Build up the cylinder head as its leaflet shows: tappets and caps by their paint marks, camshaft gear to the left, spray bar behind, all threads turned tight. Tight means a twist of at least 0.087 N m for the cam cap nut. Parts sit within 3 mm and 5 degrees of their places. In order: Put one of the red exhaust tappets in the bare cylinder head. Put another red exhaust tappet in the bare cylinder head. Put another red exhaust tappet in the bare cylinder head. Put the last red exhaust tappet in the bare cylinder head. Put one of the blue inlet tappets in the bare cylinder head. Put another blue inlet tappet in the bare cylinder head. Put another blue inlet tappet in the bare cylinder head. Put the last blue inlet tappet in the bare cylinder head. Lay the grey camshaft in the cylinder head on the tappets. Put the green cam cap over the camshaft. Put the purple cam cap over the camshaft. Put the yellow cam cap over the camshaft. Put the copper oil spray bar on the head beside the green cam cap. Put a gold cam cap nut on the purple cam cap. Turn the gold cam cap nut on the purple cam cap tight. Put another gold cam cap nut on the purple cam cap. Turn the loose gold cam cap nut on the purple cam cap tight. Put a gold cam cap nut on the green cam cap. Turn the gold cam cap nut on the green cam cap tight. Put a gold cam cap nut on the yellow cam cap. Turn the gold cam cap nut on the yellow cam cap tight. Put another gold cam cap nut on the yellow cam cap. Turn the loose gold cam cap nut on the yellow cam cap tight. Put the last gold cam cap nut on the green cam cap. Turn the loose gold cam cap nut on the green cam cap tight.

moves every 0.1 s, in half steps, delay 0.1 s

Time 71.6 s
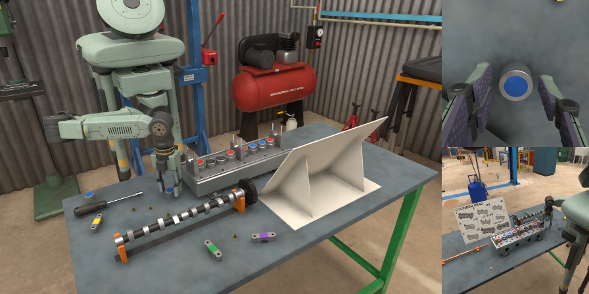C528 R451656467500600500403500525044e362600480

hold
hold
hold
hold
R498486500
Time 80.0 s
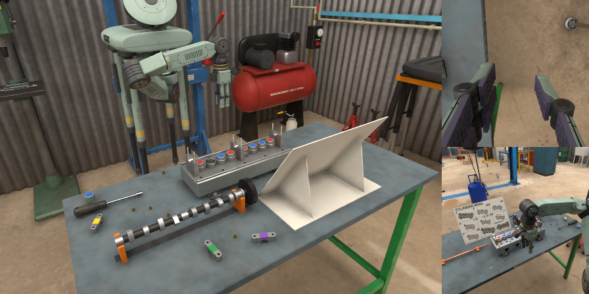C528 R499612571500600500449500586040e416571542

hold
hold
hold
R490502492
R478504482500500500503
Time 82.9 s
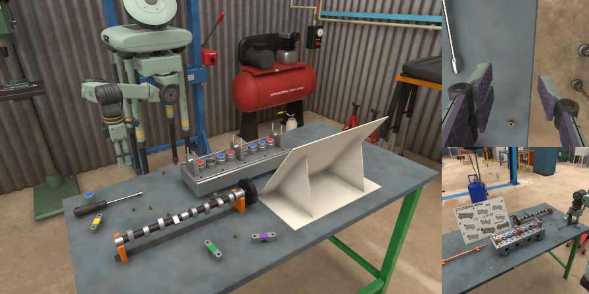C528 R404636486501600501449500586046e361593563

R423532427498502502503
R423534427
R435538437498500500500
R450538450
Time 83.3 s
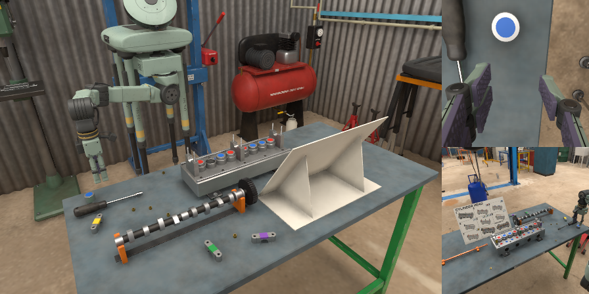C528 R387643470500600501450499587049e366597556

R472536471
R493528487
R501516496
hold
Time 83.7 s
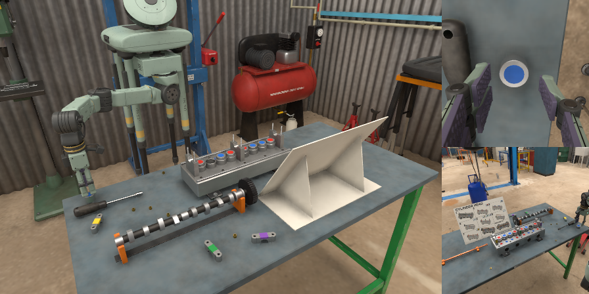C528 R379650464501600501450500587049e370601552

R502500500
hold
hold
hold
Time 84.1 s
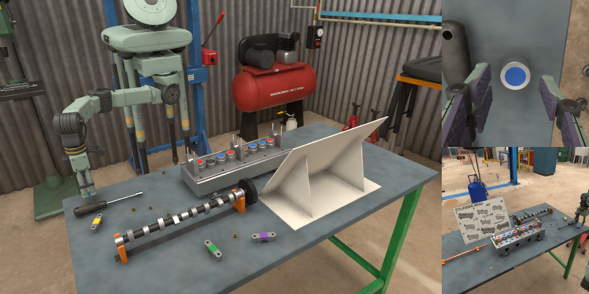C528 R380651464500600500450500587049e369601552

hold
R500508498
R498518498
R498524498
R500522500
R500514500
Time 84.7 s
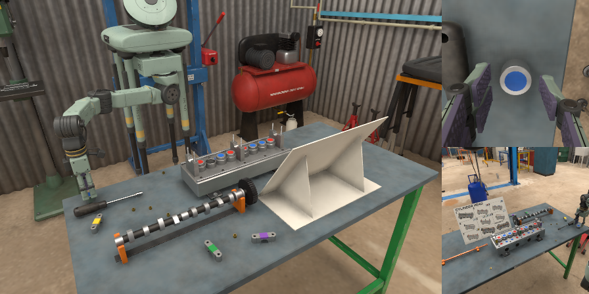C528 R379654463500600500450500587049e369602552

hold
hold
R500500500500500500480
hold
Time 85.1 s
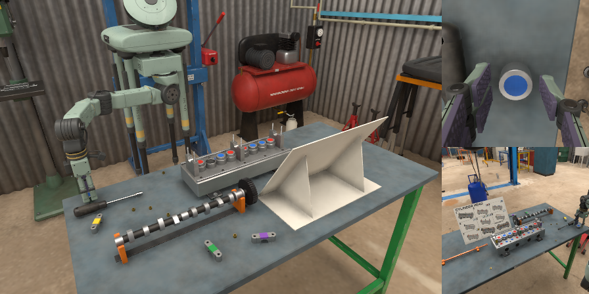C528 R379655463500600500450500587050e369603553

hold
hold
hold
hold
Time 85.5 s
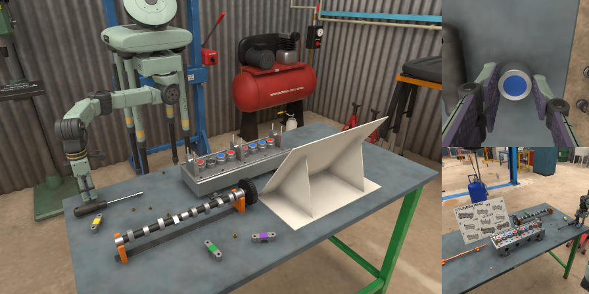C528 R379655463500600500450500587034e369603553

hold
hold
R500486500
R502470500
R515444503
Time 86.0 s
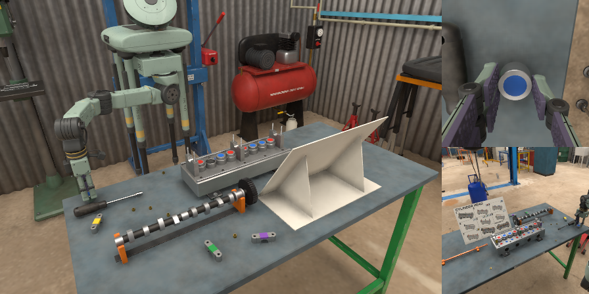C528 R379654463500600500450500587033e369603553

R532426506
R557422512
R576428516
R593436521
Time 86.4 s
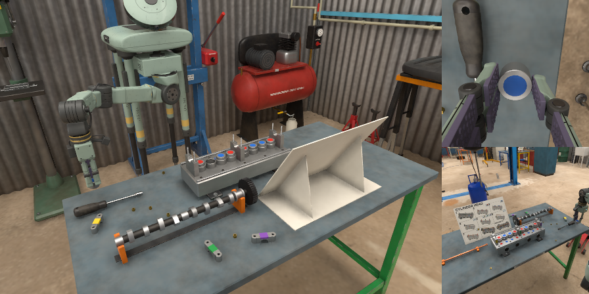C528 R388639465500600500450500587033e371596552

R598444522
R602450522
R602456522
R602460524
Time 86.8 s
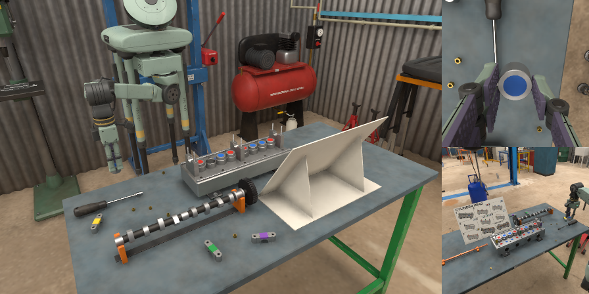C528 R408628469500600500450500587033e375589551

R606460523
R606460523
R604460523
R606460523
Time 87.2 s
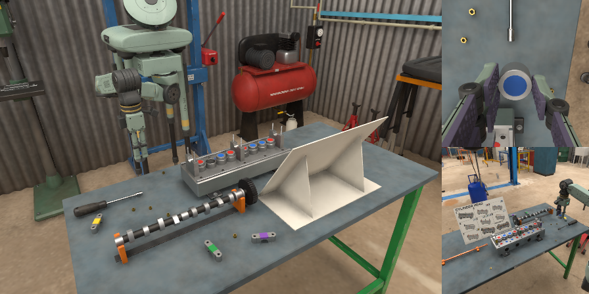C528 R430620474500600500450500587033e383584548

R604462523
R606462523
R604462521
R606466523
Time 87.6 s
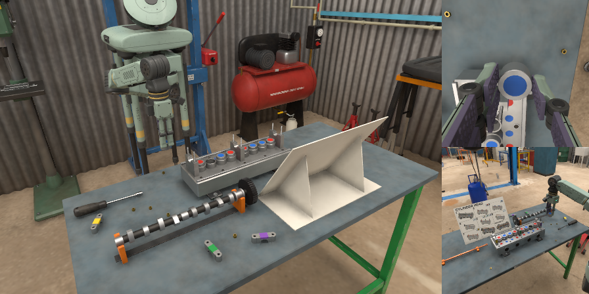C528 R452612479500600500450500587033e394579544

R608472524
R608490524
R604512521
R589544518
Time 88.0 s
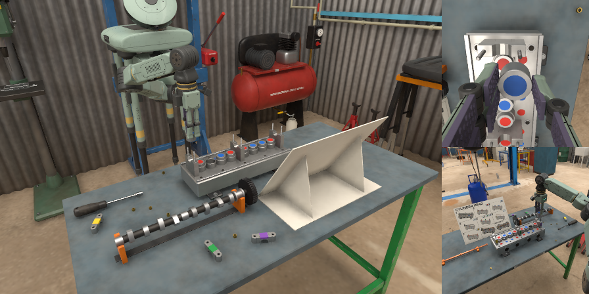C528 R475608484500600500450499587033e409576541

R568572516
R542588508
R521584504
R506566501
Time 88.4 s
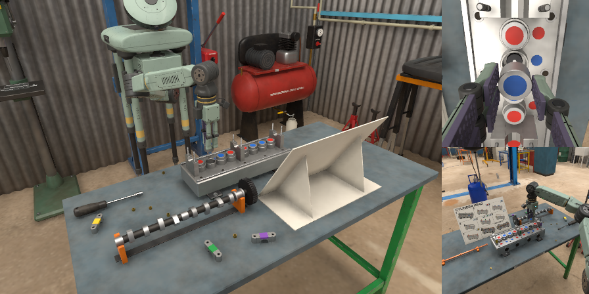C528 R487622486500600500450500587033e416581537

R500540500
R500518500
hold
hold
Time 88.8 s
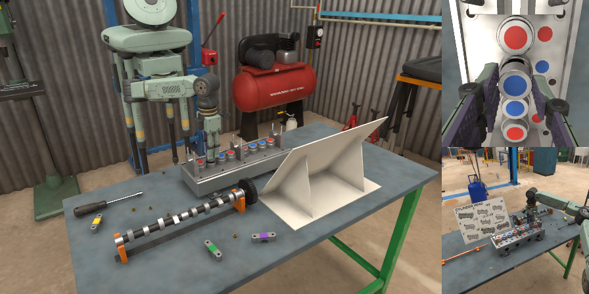C528 R488630486500600500450500587033e414586536

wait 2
R500500500
R498502500
R496506501
R496508501
R498510498
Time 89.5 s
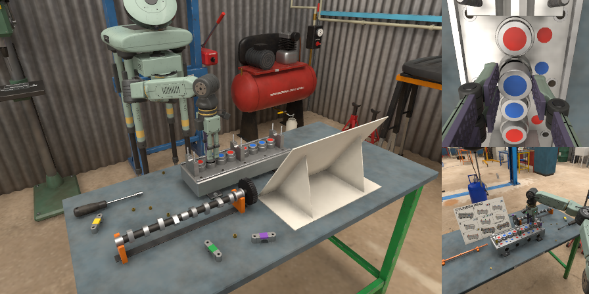C528 R487631487500600500450500587033e414586536

R500512498
R500512500
R500512500
R500510500
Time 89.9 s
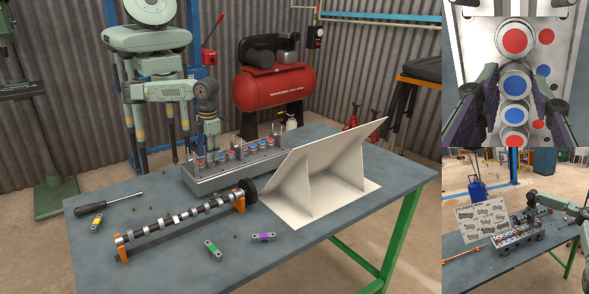C528 R487633486500600500450500587033e413588535

R500512500
R498512500
hold
hold
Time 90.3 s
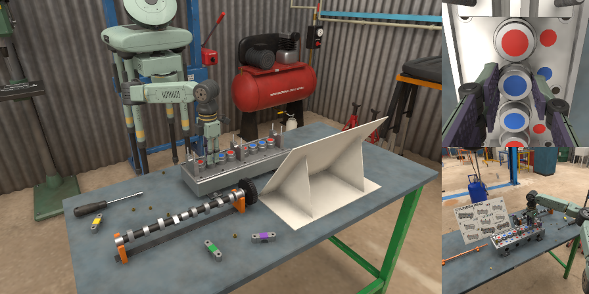C528 R487635486500600500450500587033e413589535

R500500500
hold
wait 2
R500500500500500500510
R500500500500500500507
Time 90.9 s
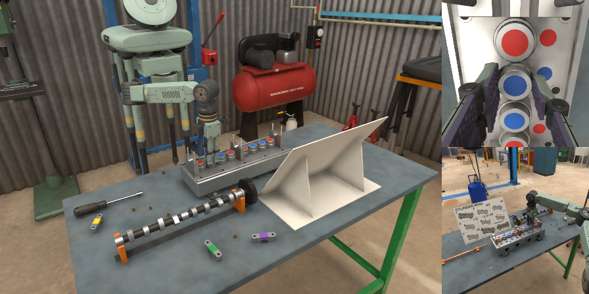C528 R487635486500600500450500587033e413589535

hold
hold
hold
hold
R500490500
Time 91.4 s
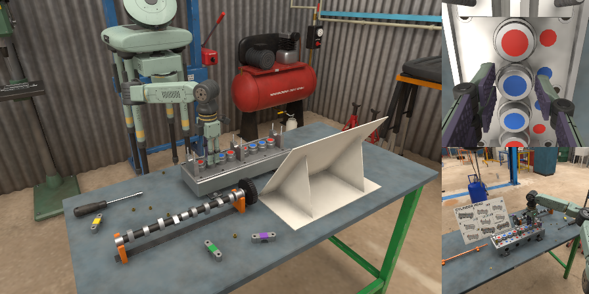C528 R487635486500600500450500587040e413589535

R500476498498504500500
R500456498495522497500
R500444498493542495503
R499438496492558491500
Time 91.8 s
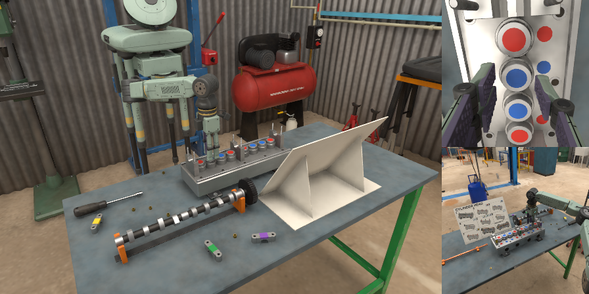C528 R487629486501600498459502591040e413586536

R501440494490564490504
R499450486492566487500
R500454478492568487500
R496464470493568485500
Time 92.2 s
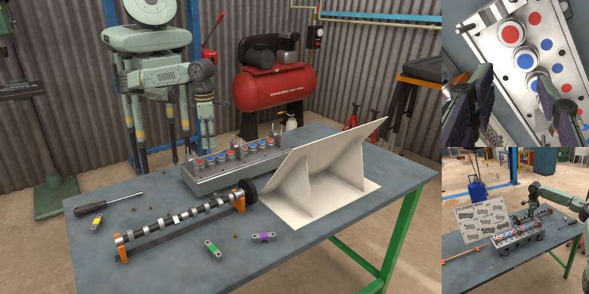C528 R487617484506599490504510599045e411579539

R498472466493568483500e498502498
R496482458495566483503e499514494
R499490449494566481500
R498498443496564480500
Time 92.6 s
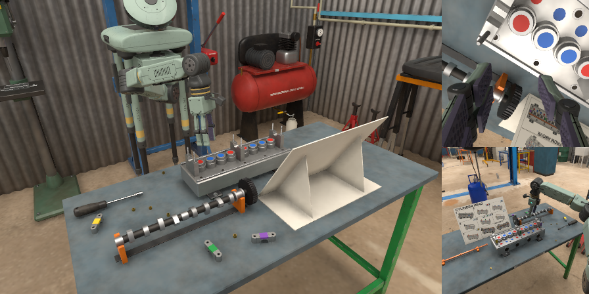C528 R487612476511598482552510585048e411578539

R495502440496564478500
R496508436498564476500
R495510432497566474500
R495512432497564474503
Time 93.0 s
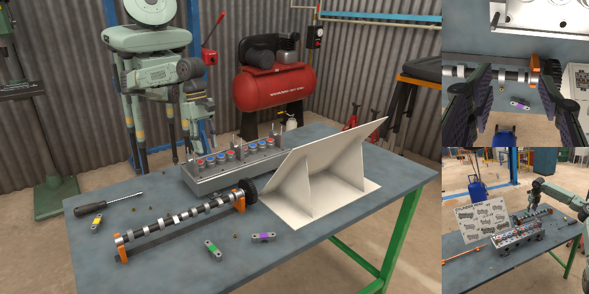C528 R486613463516595474586500552048e412579539

R496514434499562472500
R496518438499562472500
R496522444500562469500
R497528452500562467500
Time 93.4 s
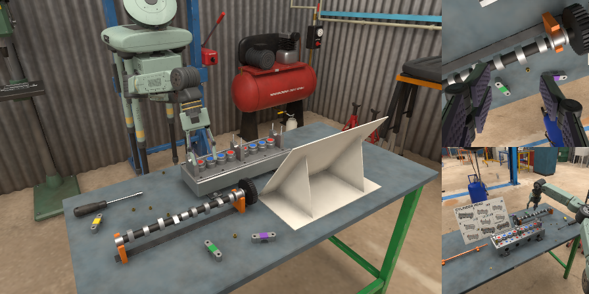C528 R485616450520592465598482509051e415582537

R498534458502560467503
R499540464504560465500
R499544472504558465500
R496550480504558465500
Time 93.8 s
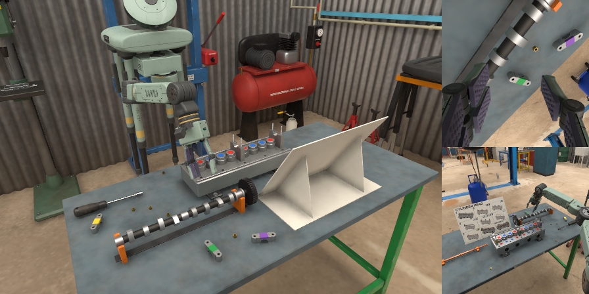C528 R484623441525587458585459467054e413587535

R499556486505558462500
R500558492507554462500
R501558496506548464503
R498546500503532475500
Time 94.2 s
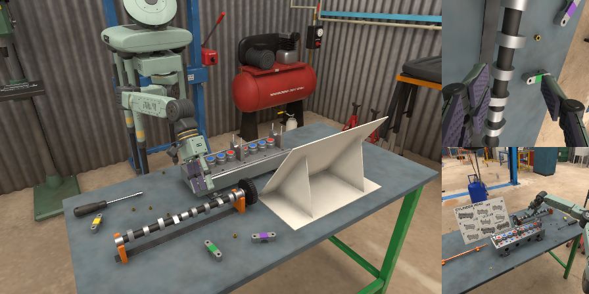C528 R484635439529582450552443437054e406593535

R500534502502516487500
R500516500501504496500
hold
hold
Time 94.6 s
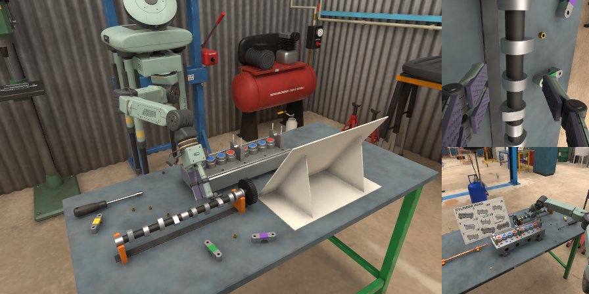C528 R484641439530580448540440431057e403596535

hold
R503508495500500500497
R506516491500502500493
R510526486
R509526484500500500494
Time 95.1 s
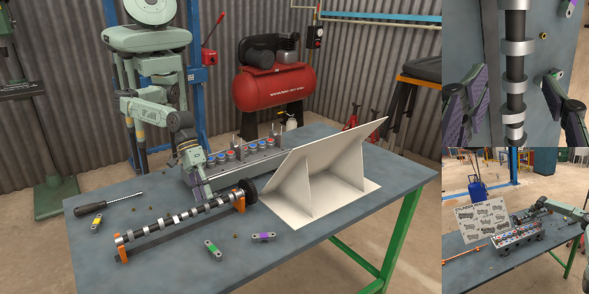C528 R485643438530580448540440431053e404597535

R507524484
R508520486
hold
R502504498
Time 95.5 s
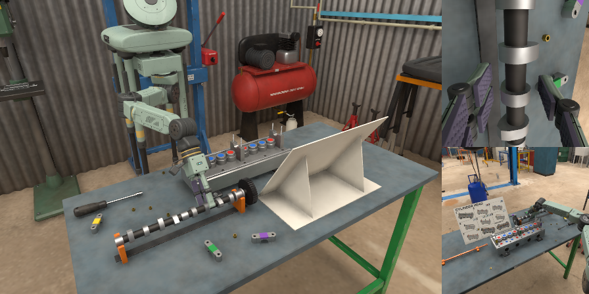C528 R487648434530580448540440431047e407601533

hold
R500500500500500500472
hold
hold
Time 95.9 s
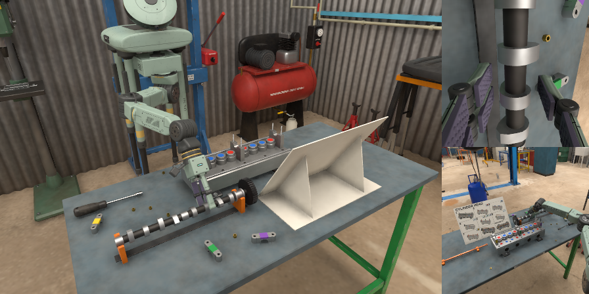C528 R487648434530580448540440431044e408601533

hold
hold
hold
hold
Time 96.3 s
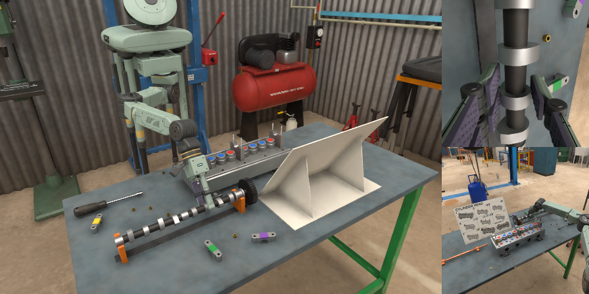C528 R487648434530580448540440431031e408601533

hold
hold
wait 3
R500492500
R500482500
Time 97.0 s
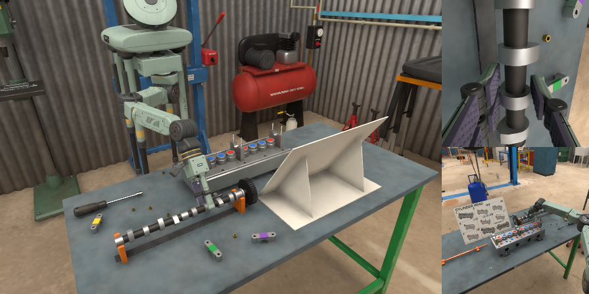C528 R487648434530580448540440431031e408601533

R500462500
R500438502
R503410506
R503390514
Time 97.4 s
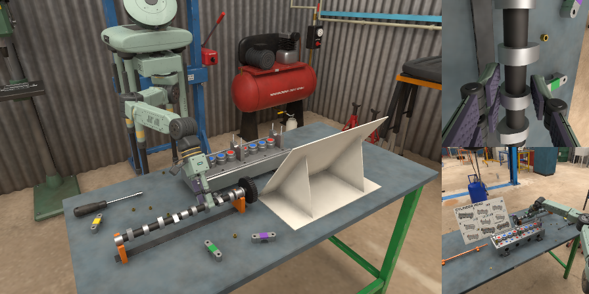C528 R487645434530581449540441430031e409599533

R509392527
R518398539
R528414554
R534422565
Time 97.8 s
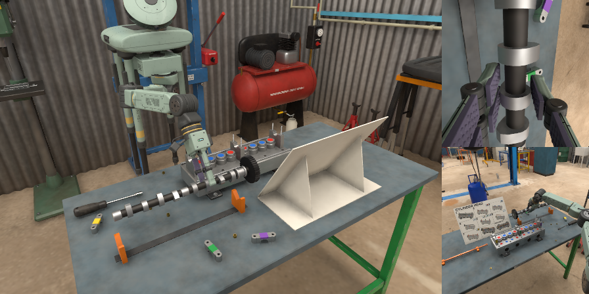C528 R489626438530581449540441430031e409590535

R538434574
R539442578e492478510
R541450580e494494503
R542456582e498500500
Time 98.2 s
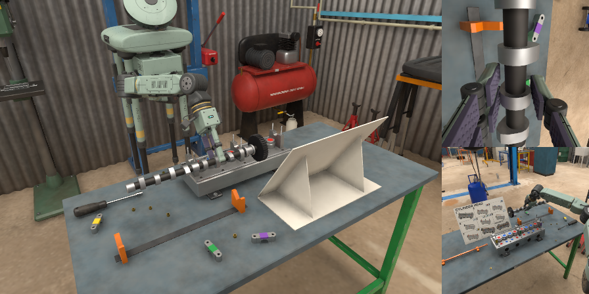C528 R497614452529580448540440430031e408582538

R542460582e502500500
R542462586e506494501
R544466585e511502496
R544468583e516500497
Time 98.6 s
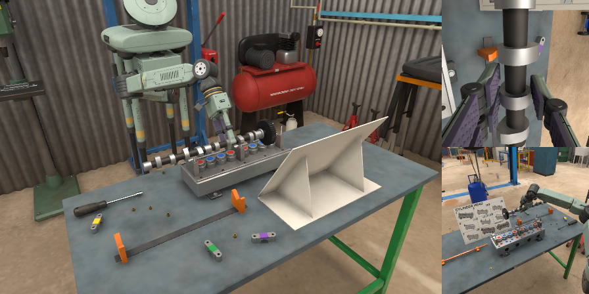C528 R506608469529580448539441430031e409582538

R544472585e520494498
R542472584e526502495
R542472586e529502494
R544476585e532494498
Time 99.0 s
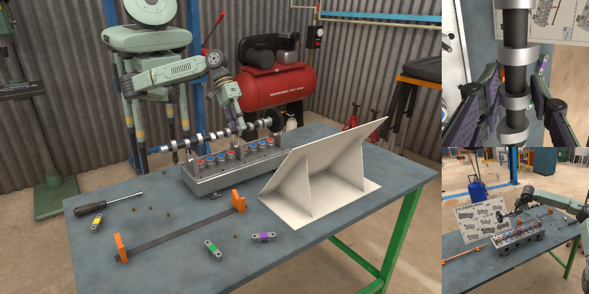C528 R515604486529580448539441430031e413582537

R544478585e539506493
R542482584
R541490578
R533496565
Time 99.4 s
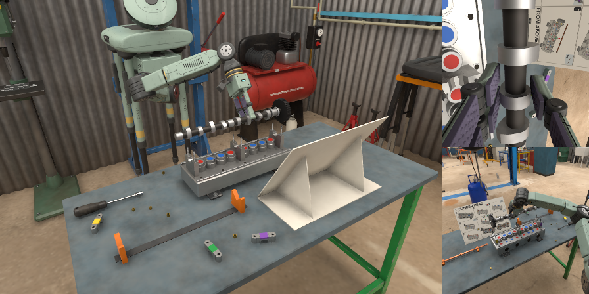C528 R525602503530580448539441430031e422583536

R523506549
R511516528
R502534512
R497544505
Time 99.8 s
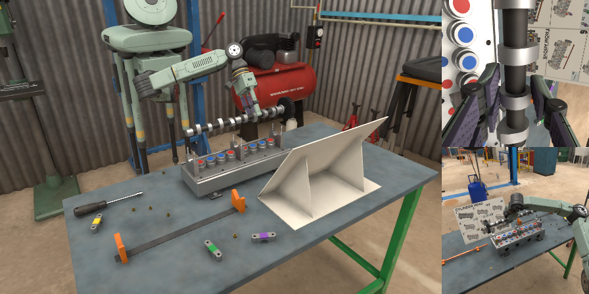C528 R531605513530580448540440430031e427582536

R496552503
R496552503
R497542505
R497530505
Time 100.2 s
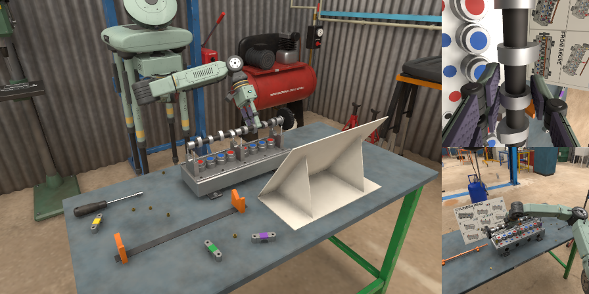C528 R531618513530580448540440430031e425588534

R497516505
R497508505
hold
hold
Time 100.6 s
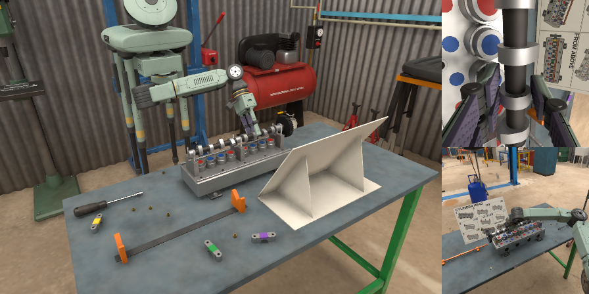C528 R531625513530580449540441430031e424591533

hold
hold
R498488502
hold
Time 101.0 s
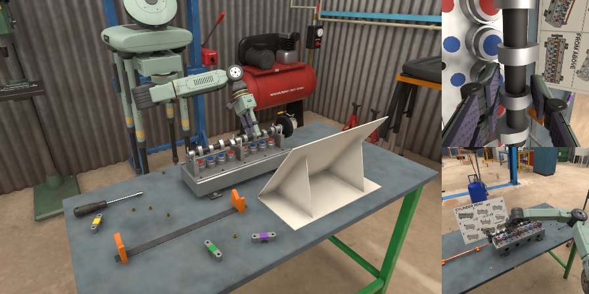C528 R531625513530580449540441430031e424591533

R497488505496500499500
R497488505
R497490505
R497492505496500499500
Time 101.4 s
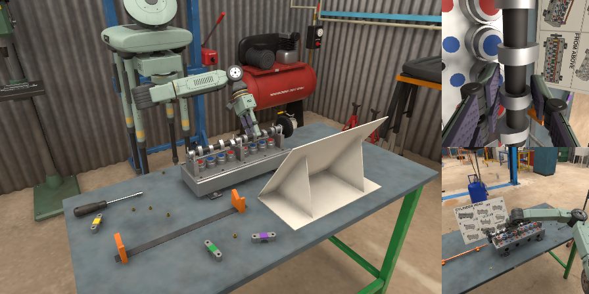C528 R531626513530580448540440431031e424591533

R495494505495500497500
R496496503
R496496503
R497498505
